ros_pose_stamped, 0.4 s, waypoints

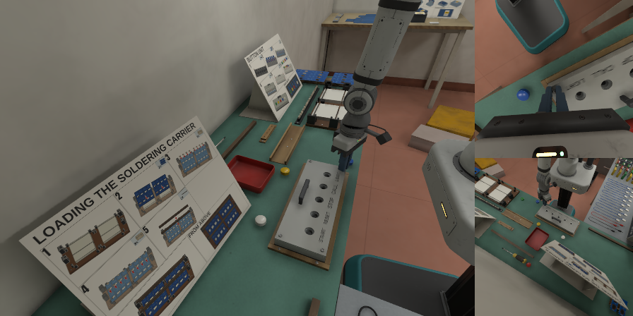R 375 -58 850, 0 0 -100, 49 87 0, 7. Base. Camera 451 613 1370, 30 -73 -61, -94 -33 -6
pose: {position: {x: 0.3750, y: -0.0581, z: 0.8500}, orientation: {x: 0.254, y: 0.967, z: 0.000, w: 0.001}}
gripper: {position: 0.0073}
base: {forward: 0.0000, left: 0.0000, turn_left: 0.000}

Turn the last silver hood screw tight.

pose: {position: {x: 0.3751, y: -0.0581, z: 0.8495}, orientation: {x: 0.646, y: 0.764, z: 0.000, w: 0.001}}
gripper: {position: 0.0000}
base: {forward: 0.0005, left: 0.0000, turn_left: 0.000}
